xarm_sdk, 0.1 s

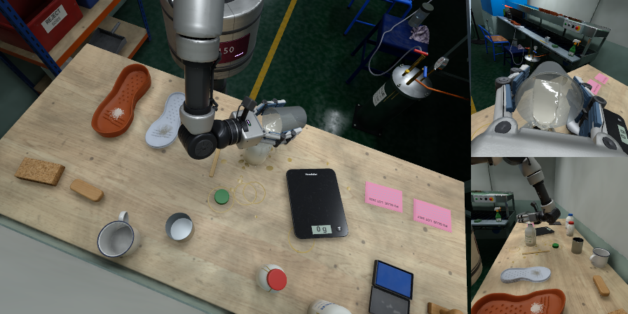R 500 10 1090, 2 97 -24, 100 -2 0, 81. Camera 746 -308 1650, -32 24 -92, 41 91 9
arm.set_servo_cartesian([500.4, 9.5, 1090.5, -179.5, -76.4, 88.5])
arm.set_gripper_position(572)

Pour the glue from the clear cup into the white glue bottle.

arm.set_servo_cartesian([500.3, 9.0, 1092.1, -180.9, -77.3, 89.9])
arm.set_gripper_position(558)
